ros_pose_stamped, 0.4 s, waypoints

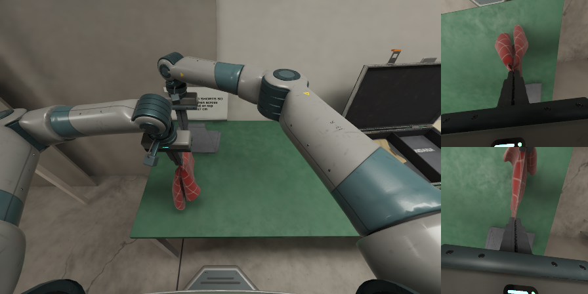R 646 150 320, -7 0 -100, 0 100 0, 2. L 490 150 323, 22 0 -98, 1 100 0, 2. Base. Head 0 49. Camera 136 2 807, 66 0 -75, 0 -100 0
right_pose: {position: {x: 0.6457, y: 0.1503, z: 0.3204}, orientation: {x: -0.001, y: -0.999, z: -0.001, w: 0.036}}
right_gripper: {position: 0.0022}
left_pose: {position: {x: 0.4904, y: 0.1501, z: 0.3226}, orientation: {x: 0.003, y: 0.994, z: 0.000, w: 0.111}}
left_gripper: {position: 0.0019}
base: {forward: 0.0000, left: 0.0000, turn_left: 0.000}
head: {pan: 0.000, tilt: 0.849}

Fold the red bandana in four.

right_pose: {position: {x: 0.6452, y: 0.1471, z: 0.3141}, orientation: {x: -0.001, y: -0.999, z: -0.003, w: 0.036}}
right_gripper: {position: 0.0053}
left_pose: {position: {x: 0.4908, y: 0.1473, z: 0.3164}, orientation: {x: 0.003, y: 0.994, z: 0.000, w: 0.111}}
left_gripper: {position: 0.0000}
base: {forward: 0.0001, left: -0.0001, turn_left: 0.000}
